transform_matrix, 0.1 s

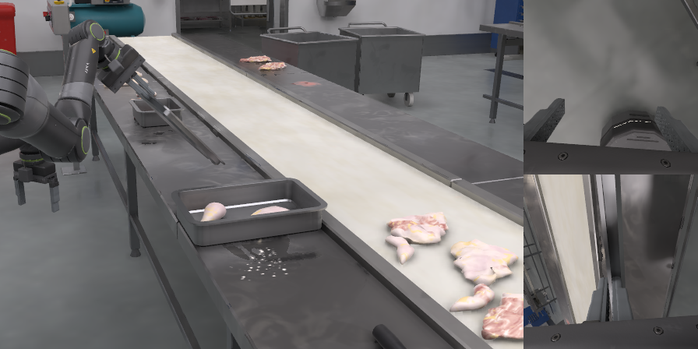R 717 -94 1110, 61 -35 -71, -54 47 -70, 4. L 641 237 781, 0 0 -100, 0 -100 0, 110. Camera -651 -1046 1455, 86 40 -32, 42 -91 1
right matrix: -0.583 -0.537 0.609 0.717 -0.806 0.475 -0.353 -0.094 -0.100 -0.697 -0.710 1.110; gripper: 0.004
left matrix: 1.000 0.000 -0.003 0.641 0.000 -1.000 -0.001 0.237 -0.003 0.001 -1.000 0.781; gripper: 0.110

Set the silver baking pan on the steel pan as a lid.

right matrix: -0.488 -0.583 0.650 0.703 -0.868 0.404 -0.289 -0.126 -0.094 -0.705 -0.703 1.113; gripper: 0.000
left matrix: 1.000 0.000 -0.001 0.641 0.000 -1.000 0.001 0.236 -0.001 -0.001 -1.000 0.781
